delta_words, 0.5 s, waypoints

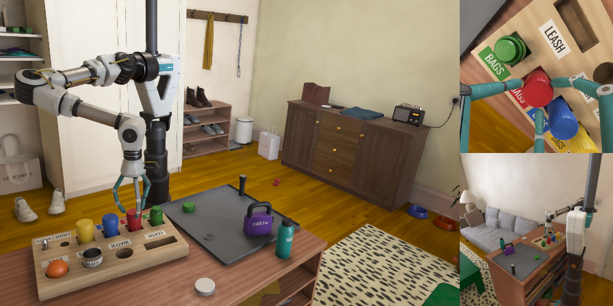R -291 628 1034, 1 100 0, -55 1 -84, 55, tips 0 -33 199, 29 16 199, -28 22 199. Base. Camera 738, 3 35 94, 100 -8 0

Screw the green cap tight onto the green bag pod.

R right 36 up 28 away 42 ccw 27 open 10t500494501i505503501m495498501 B500500500
